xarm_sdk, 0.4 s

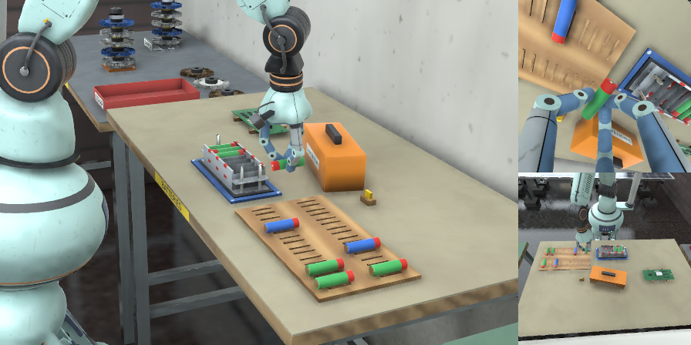R 394 -159 103, 7 10 -99, 0 100 10, 11, tips 0 -23 147, 4 6 146, -8 5 143. Base. Camera -205 -1324 629, 39 83 -39, 91 -42 2
arm.set_servo_cartesian([394.4, -159.0, 102.8, 174.4, 4.1, 179.7])
arm.set_gripper_position(66)
arm.move_thumb(0.0, -23.3, 146.5)
arm.move_index(4.2, 6.0, 145.6)
arm.move_middle(-8.4, 5.5, 143.0)
base.move(0.0, 0.0, 0.0)

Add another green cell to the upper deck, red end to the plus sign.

arm.set_servo_cartesian([376.2, -63.8, 103.4, 171.2, 5.2, 179.4])
arm.set_gripper_position(0)
arm.move_thumb(0.0, -11.6, 142.0)
arm.move_index(-2.8, -6.0, 138.6)
arm.move_middle(-2.5, 0.8, 139.3)
